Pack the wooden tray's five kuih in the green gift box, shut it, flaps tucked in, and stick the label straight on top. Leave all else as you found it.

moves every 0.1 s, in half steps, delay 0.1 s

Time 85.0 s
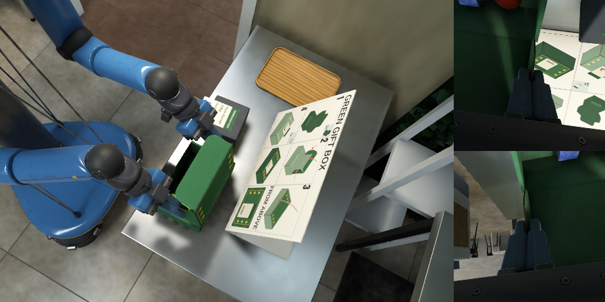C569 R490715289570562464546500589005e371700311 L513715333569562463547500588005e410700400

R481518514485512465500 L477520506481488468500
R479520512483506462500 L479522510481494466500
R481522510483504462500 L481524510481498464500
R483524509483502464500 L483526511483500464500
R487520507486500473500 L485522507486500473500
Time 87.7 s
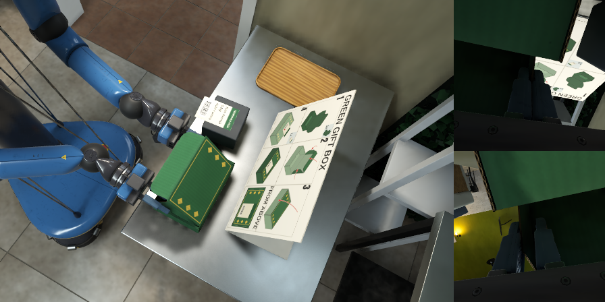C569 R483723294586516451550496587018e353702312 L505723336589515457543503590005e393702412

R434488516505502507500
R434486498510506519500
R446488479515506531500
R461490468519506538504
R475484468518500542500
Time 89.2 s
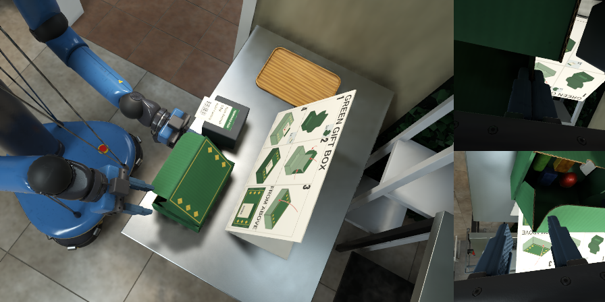C569 R472704295569572504490504599051e366700308 L505723336589516457543503590005e393702412

R522476520503454512504
R524482524501454512500
R526486528503454512500
R527494535505454512500
R531500539505454512500
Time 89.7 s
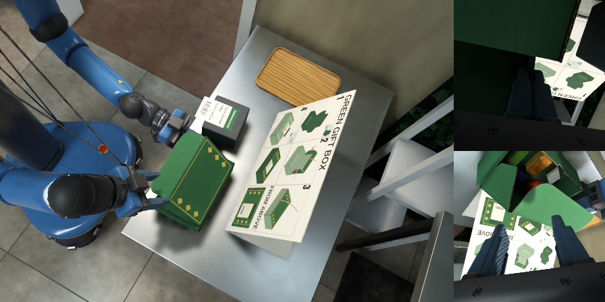C569 R479699301551579534448498585055e386694301 L505723336589516457543503590005e393702413

R532506545505454512500
R532512547505456512500
R532518549505456512500
R534522549507458513500
R527528539505470509500
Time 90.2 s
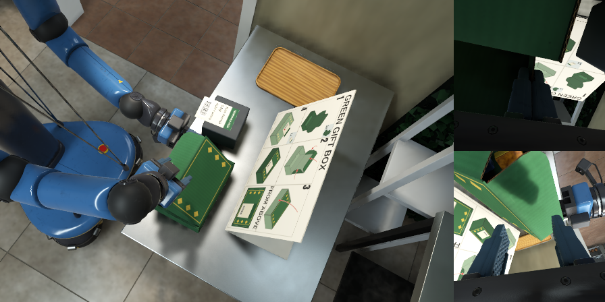C569 R488702314522581554418485555055e405683299 L505723336589516457543503590005e393702413

R516536526502486502500
R507530515500496500500
R501514506
hold
hold
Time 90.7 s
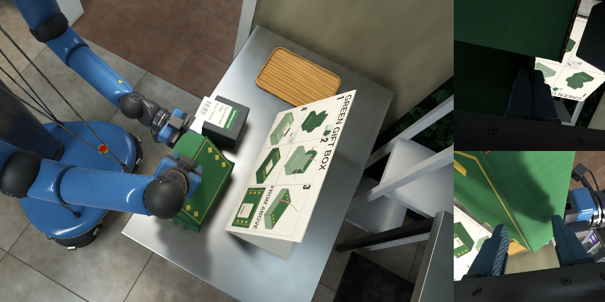C569 R491709319514581558413482545055e408682300 L506723336589516457543504590005e393702412

L500500500500500500513
hold
hold
hold
hold
hold
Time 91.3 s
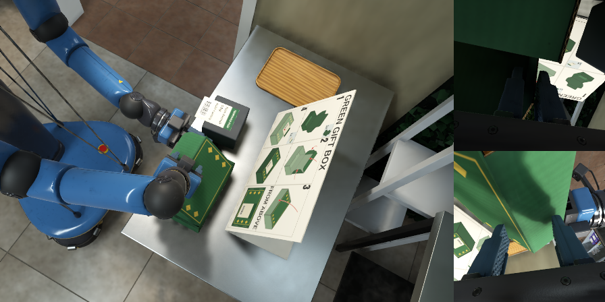C569 R492709319514581558413482546055e408682300 L506724336589516457543504590018e393702412

hold
L481496510
L451490528
R498502502 L444488539504498504500
R496504502498500498500 L463486537507498511500
R496508504 L475486532509498517500
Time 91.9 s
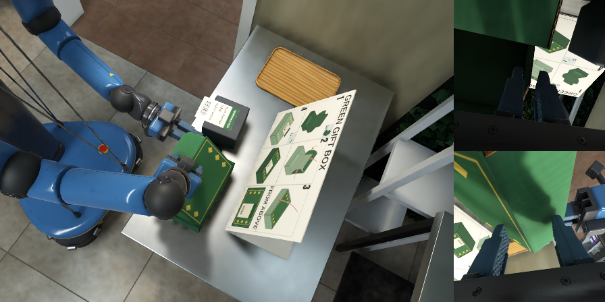C569 R491709319514581557413483546055e407682301 L497722342589519458542503591018e385700420

R496512502498500498500 L481486534510498521500
R494514501498500496500 L486484539514498527500
R494514503499500494497 L488480541517498534500
R494514503493500487497 L488478545521500540500
R494512503490500481500 L488478545520500542500
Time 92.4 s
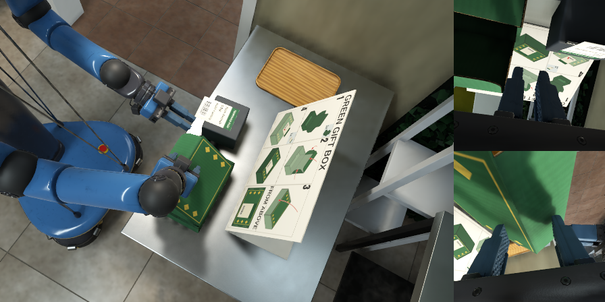C569 R490712320518581556412488546055e403686302 L492717353581546464540501592018e381700421

R496512504488500477500 L491484529514500527500
R498512502488500475495
R498514502488500475500 L502500502502498502500
R498514502488500475496
R498512500488500475500
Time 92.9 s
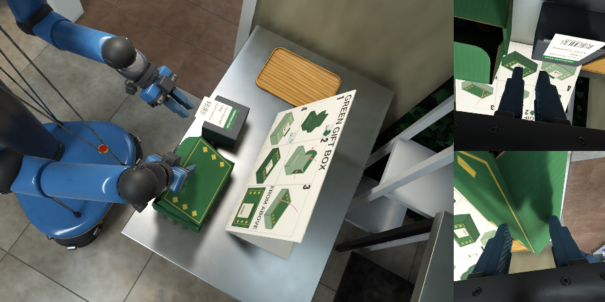C569 R489716320537581546412514546044e391693306 L491714358572562468540500592018e384700418

R498512500488500475496 L500500500
R500512500486500475500
R500510502488500477500
R500506500493500485500
hold
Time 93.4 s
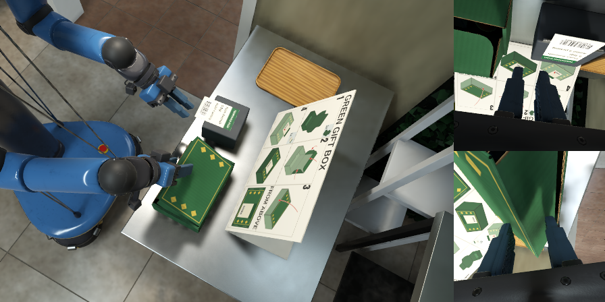C569 R488719321554576537418538543040e380697308 L491714358572562468540500592018e384700418

hold
R498510502497500492500
R494518503491500485500
R492520503491500483500
R492518503491500483500
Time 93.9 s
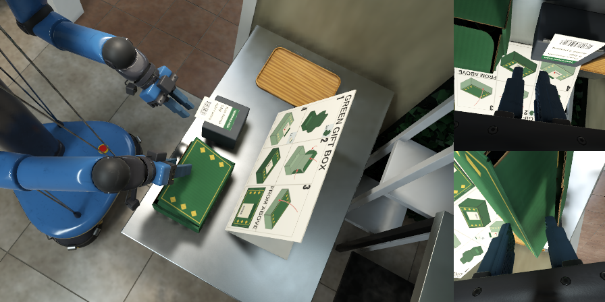C569 R488721321560573533421546541040e374699309 L491715358572562468540500592018e384700418

R494518503491502483500
R494518503493500485506
R494520503495500490500
R491522505496500496516
R490522505
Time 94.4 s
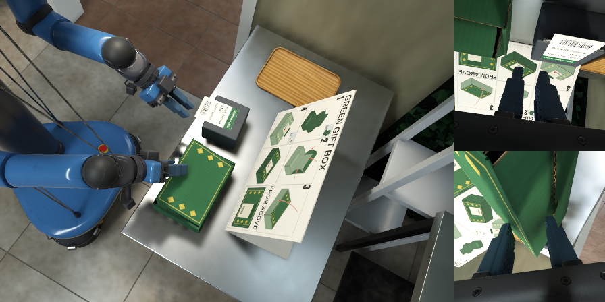C569 R486726322569566529428559538050e366701311 L491714358572562468540500592018e384700418

R488522505
R490524505
R492526503
R496524502
R498522502
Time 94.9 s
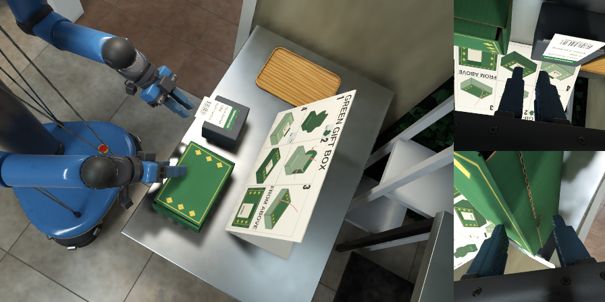C569 R483733323569566529428559537057e363701311 L491714358572562468540500592018e384700418

R500518502
R500514500
R500508500
R498498498
R487470487504504502500
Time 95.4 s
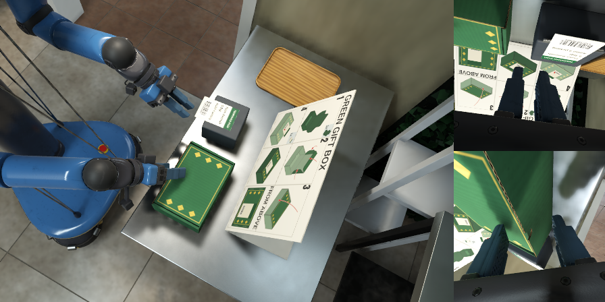C569 R483736323569566529428559537057e363701311 L491714358572562468540500592018e384700418

R480444472508508505493
R484448458513514509500
R492466451519520514500
R499478448523522516500
R501482448523522516493
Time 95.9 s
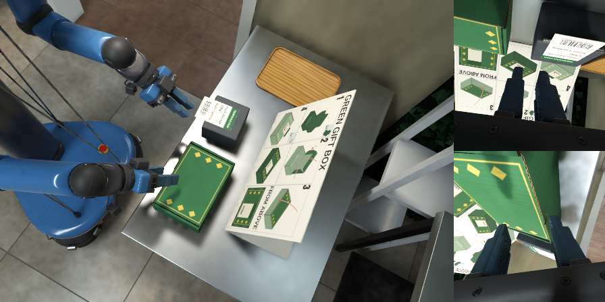C569 R480726313567568528430547553049e363701309 L491714358572561468540500592018e384700418

R501482448521522514500
R499482448521522514493
R499480448521522516500
R499482448521522516493
R498482450521522516500
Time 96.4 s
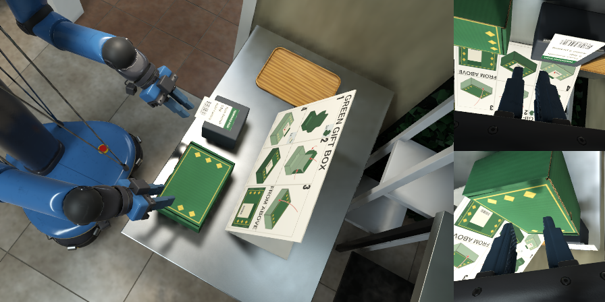C569 R479721299563572529438524575029e370700305 L491714358572562468540500592018e384700418

R498482450521524516493
R501480448521524516500
R500484452521520514493
R499490472513512509500
R499496492504504502494
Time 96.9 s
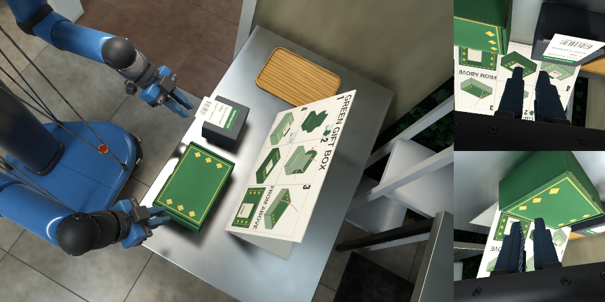C569 R479716285560574531453500588015e376698300 L491714358572562468540500592018e384700418

hold
R500500502500500500497
hold
hold
L497506508491492507500
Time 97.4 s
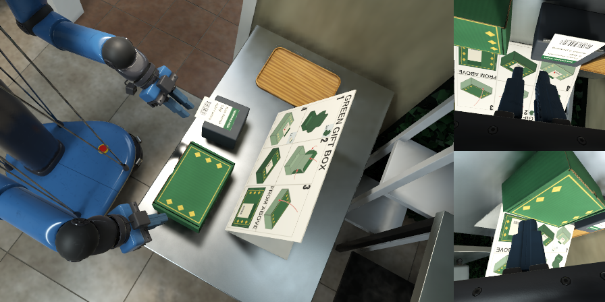C569 R479716285559574531454499589000e376698300 L491714358572562468540500592018e384700418

L494516522478482522514
L489524535467474527500
L484528541464470525500
R498498500 L486526539462470521500
L495518530459472514500
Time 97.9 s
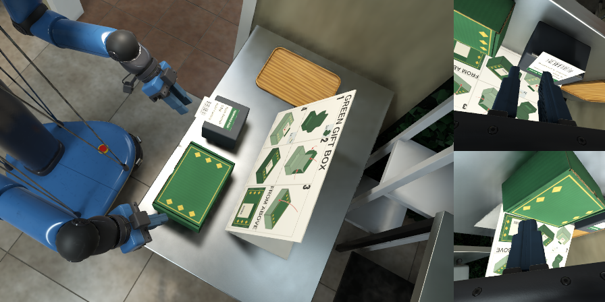C569 R479716285559574531454499589000e376698300 L488720366566567466517530594032e378699418

L498514522457472508500
L500510518455470506500
L501506516457468504500
L501504516457468504500
L501504514458468502500
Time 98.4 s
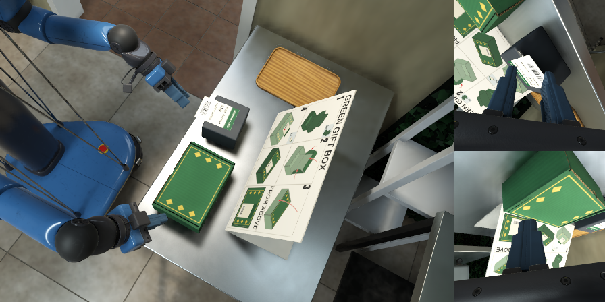C569 R479716285559574531454499589000e376698300 L488723371572557460489566574032e369697418

L499504514458468502500
L499504514456470500500
L499504514456470500500
L499502514456470500500
L497502512456472498500
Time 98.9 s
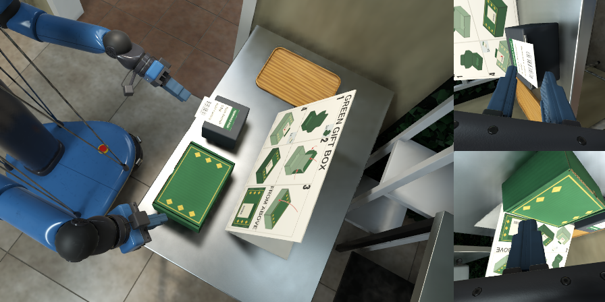C569 R479716285559574531454499589000e376698300 L488724375582542462470589534032e363695419

L497502508468480497500
L498502504486492499500
hold
L500500500500500500500
hold
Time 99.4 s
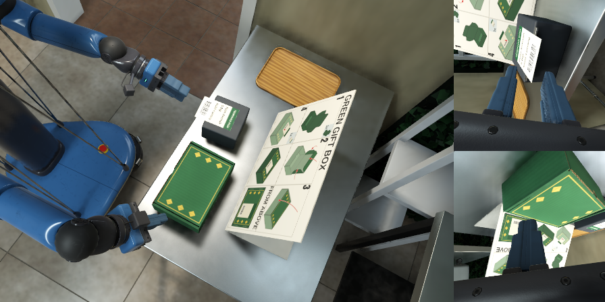C569 R479716285559574531454499589000e376698300 L488725377587534465468594513032e361694421

R500500500
L512510495
L533526487500498500500
L544528484
L544518484
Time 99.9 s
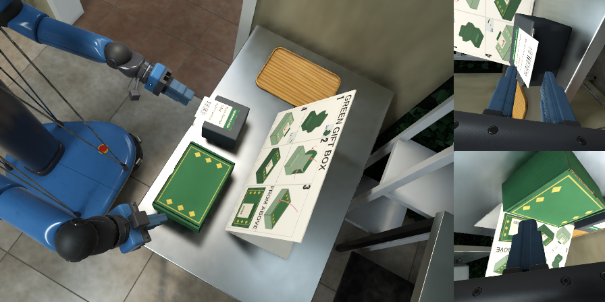C569 R479716285559574531454499589000e376698300 L494729374587534465468594512032e367696419

L542508484
L537500485
L527498490
hold
hold
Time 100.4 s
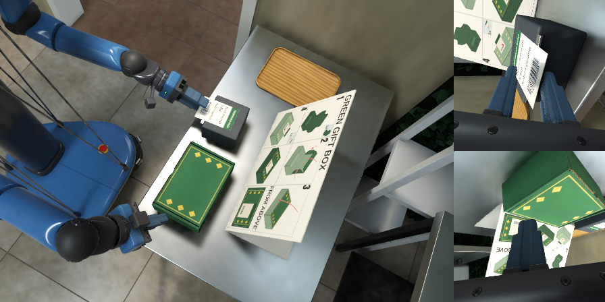C569 R479716285559574531454499589000e376698300 L502730371587534465468594513032e376699417

L498498500500500500493
hold
hold
hold
L500500500500500500493
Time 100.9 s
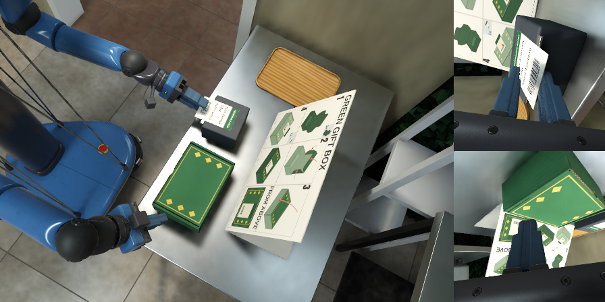C569 R479716285559574531454499589000e376698300 L502730371587534465468594513025e376699417

hold
L500500500500500500493
hold
L500498500500500500496
hold
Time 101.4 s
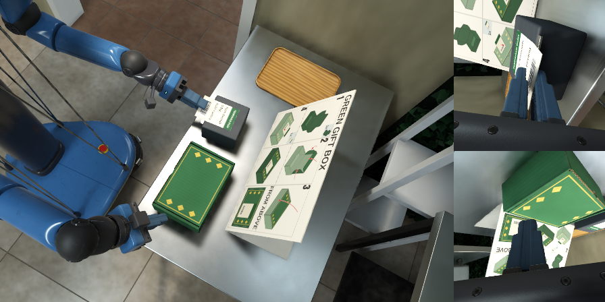C569 R479716285559574531454499589000e376698300 L502730371587534465468594513004e376699417

L500500500500500500497
hold
hold
hold
R537498507500504498500 L506486499503500510500
R575498513500508496500 L512468495506500519500
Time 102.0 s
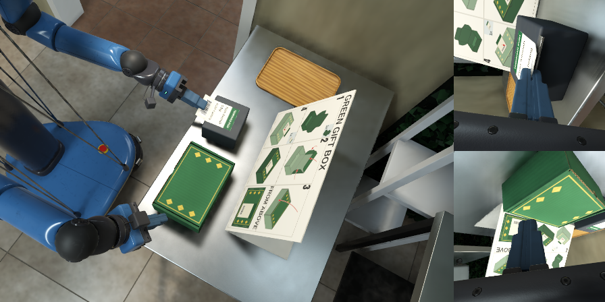C569 R479716285560574531455499589000e378697300 L502729371587535465467594513000e376699417

R589496514503510494500 L523454492506500519500
R583494513503512494500 L529448491507500517500
R551494509503508494500 L529442491507500515500
R516496503 L524440484505500512500
R500498500 L504444460500502502500
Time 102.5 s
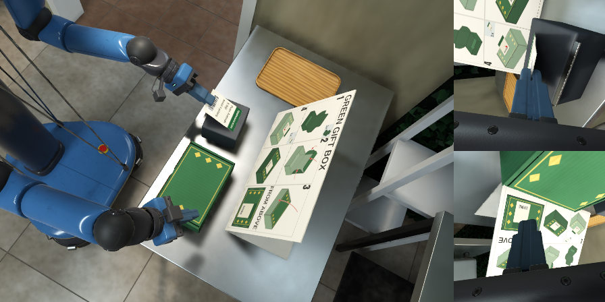C569 R498715288565571528461499592000e387694299 L509716369580551468453586519000e389701413

L482452432495506490500
L470474411493508483500
L465492402493508483500
L463496400495508488500
L461492400497506492500
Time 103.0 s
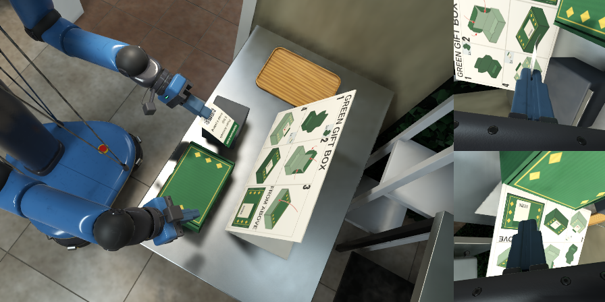C569 R498715288565570528461500592000e387694299 L502708347583541462463591517000e390701414

L459498400495504490500
L459508402493504487500
L460520404493504487500
L464530410493504487500
L474540433495504491500
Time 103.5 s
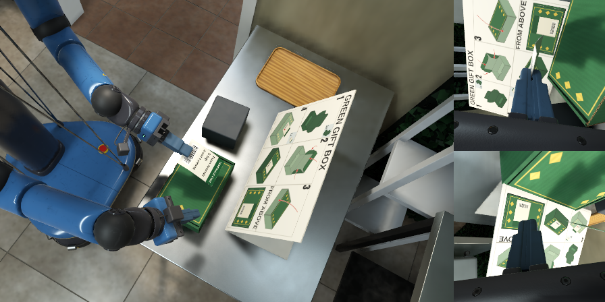C569 R498715288565570528462500592000e387694299 L491710320585530458473595514000e396702410

L484544458496504496500
L492528481498502498500
L497508494
hold
L500500502
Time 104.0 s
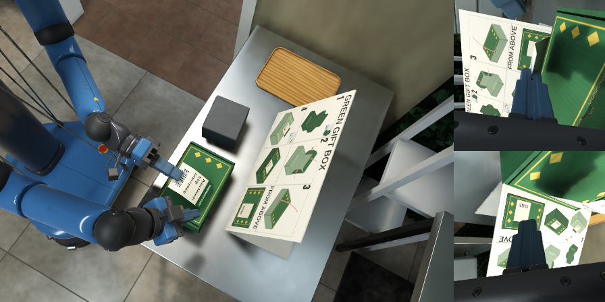C569 R498715288565570528461500592000e387694299 L488717312586526455477597512000e397702408

hold
hold
R510512521 L500514500
R521522540 L500530502500498500500
R526526548 L498534504
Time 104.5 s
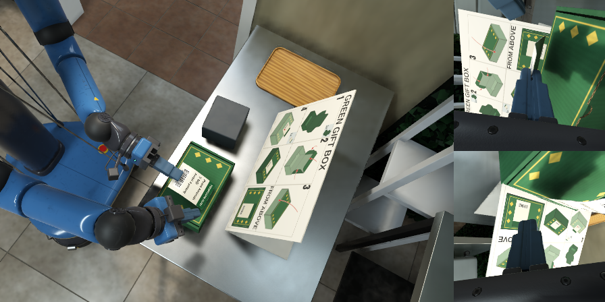C569 R500717291565570528461500592000e388694300 L488720312586526456477597512000e397702408

R526526548 L494534503
R524526546 L490534505
R521526540 L490530505
R513530529 L494518503
R509534517
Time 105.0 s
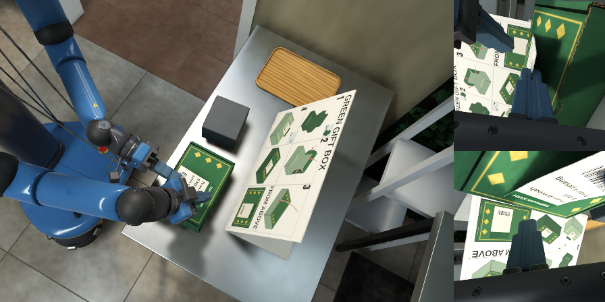C569 R506725303565570528461500592000e390693304 L486729314586526456477597512000e397702409

R503532508 L498500500
R500524502 L498500500500500500514
R498512500
hold
hold
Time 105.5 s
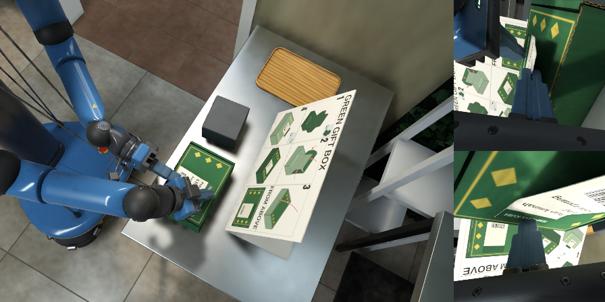C569 R507731305566570528461500592000e390693304 L486729314586526456477597512000e397702409

hold
hold
hold
hold
L481496508
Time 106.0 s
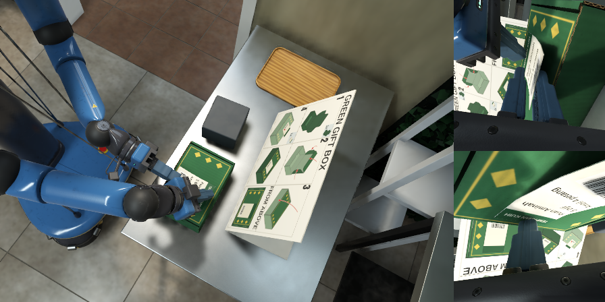C569 R507731305566570528461500592000e390693304 L485729314586526456477597512014e397702409

L462492519
L454488524506504499500
L456484524514508499500
L471488515522510498500
R498502500 L490496505528514497500
